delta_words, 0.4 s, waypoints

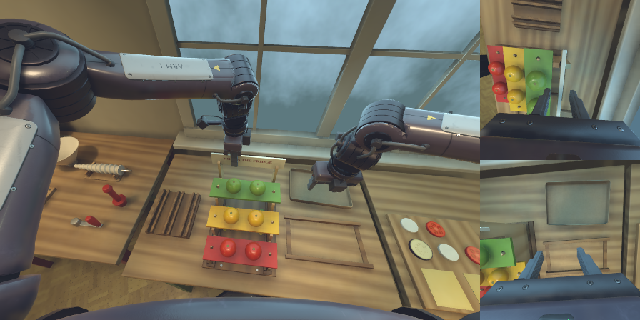R 255 500 306, 2 98 18, 99 0 -10, 64. L -15 465 396, 0 100 0, 11 0 99, 36. Base. Head 0 50. Camera 726, 0 77 64, 100 0 0

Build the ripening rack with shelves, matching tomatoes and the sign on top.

R right 0 L left 10 up 41 tipaway 0 B500500500 E500500
